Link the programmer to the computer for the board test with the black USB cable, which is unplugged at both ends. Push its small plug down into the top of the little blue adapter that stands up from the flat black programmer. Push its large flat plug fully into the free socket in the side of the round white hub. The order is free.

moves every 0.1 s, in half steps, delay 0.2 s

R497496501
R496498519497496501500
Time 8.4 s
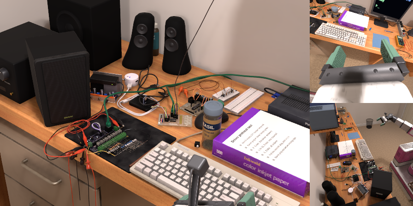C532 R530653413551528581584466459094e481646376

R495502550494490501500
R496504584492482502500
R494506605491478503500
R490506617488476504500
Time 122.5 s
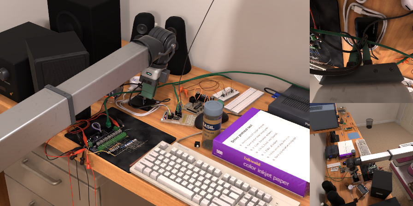C532 R497716602478597494537514592010e492670586

R499498502
hold
R496498502
hold
hold
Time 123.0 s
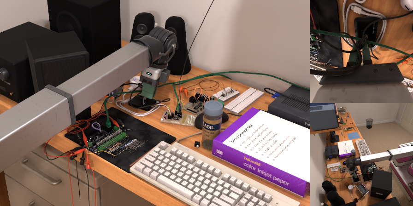C532 R498716603478597494537514592010e492670586

R497498501503500502500
R497500501507500505500
R498502499508500506500
R498500499510498510500
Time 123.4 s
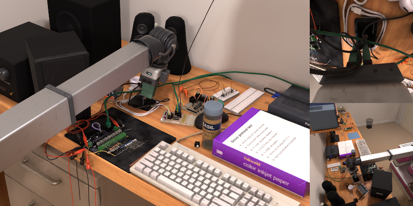C532 R497716603477597496536513592010e492670586

R498502499512498511500
R497502501511500512500
R497502501509500511500
R497502501509500511500
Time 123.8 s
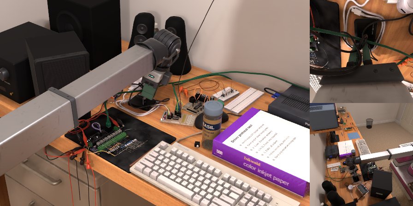C532 R497716603469595503535508593010e496671582

R497504501510500510500
R497504501510500510500
R497504501509500511500
R497504501509500511500
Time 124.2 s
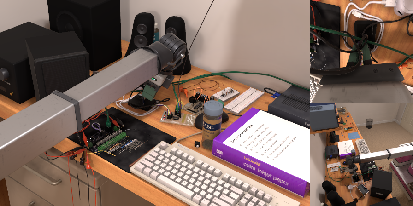C532 R498716603462592509535505594010e499673580

R497506501509500508500
R497506501507500507500
R497506501505500506500
R496506499505500503500
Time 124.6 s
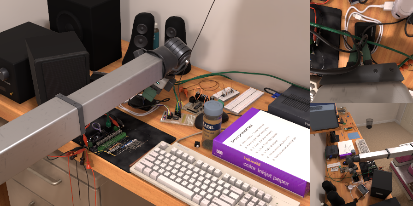C532 R498717603454588515534502594010e502675577

hold
R497506501500500500500
hold
hold
